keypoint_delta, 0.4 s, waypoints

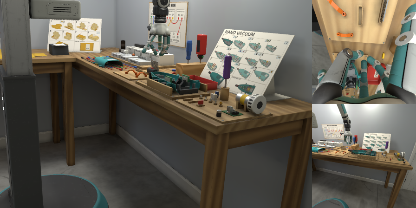R 23 195 1661, 0 100 -1, 94 0 -35, 16, tips 0 -16 147, 113 -37 129, 10 13 147, -9 13 147, -113 -37 129. Base. Camera 1179, 1 27 96, 100 -4 0

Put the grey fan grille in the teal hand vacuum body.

R489501583494500481505500525t500501500i500501500m500501500r500500500l499500499
